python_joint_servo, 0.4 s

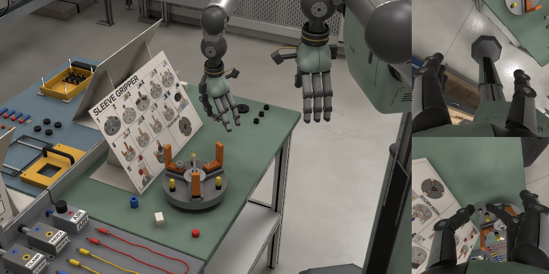R joints 99 46 -112 112 -73 0 30, 474 -232 173, -1 1 -100, -58 81 1, 19, tips 0 -20 144, 23 77 145, 0 17 146, -23 86 142. L joints 134 38 -87 140 -80 44 -73, 311 129 440, 0 0 -100, 0 -100 0, 126, tips 0 76 145, 23 -74 147, 0 -74 147, -23 -74 147. Torso joints 873. Base. Camera 697 1175 1119, -11 -80 -59, -99 14 -1
right.servo_j([1.730, 0.800, -1.962, 1.961, -1.266, 0.007, 0.521])
right.gripper.move(0.019)
right.move_thumb(0.000, -0.020, 0.144)
right.move_index(0.023, 0.077, 0.145)
right.move_middle(0.000, 0.017, 0.146)
right.move_ring(-0.023, 0.086, 0.142)
left.servo_j([2.332, 0.669, -1.521, 2.447, -1.403, 0.777, -1.278])
left.gripper.move(0.126)
left.move_thumb(0.000, 0.076, 0.145)
left.move_index(0.023, -0.074, 0.147)
left.move_middle(0.000, -0.074, 0.147)
left.move_ring(-0.023, -0.074, 0.147)
torso.move(0.873)
base.move(0.000, 0.000, 0.000)

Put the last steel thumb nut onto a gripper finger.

right.servo_j([1.759, 0.505, -1.950, 1.826, -1.238, 0.091, 0.430])
right.gripper.move(0.004)
right.move_thumb(0.000, -0.009, 0.142)
right.move_middle(0.000, 0.002, 0.140)
right.move_ring(-0.023, 0.088, 0.140)
left.servo_j([2.332, 0.669, -1.520, 2.447, -1.403, 0.778, -1.278])
